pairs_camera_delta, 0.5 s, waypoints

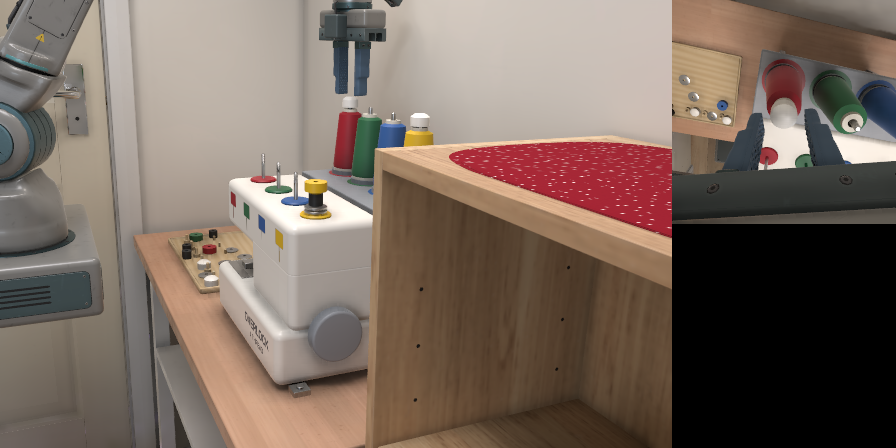R 24 -223 1116, -1 96 27, 65 22 -73, 36. Camera 1160, 2 -96 -27

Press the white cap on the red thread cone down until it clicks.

position x=+1 y=-1 z=+0 grip=-30
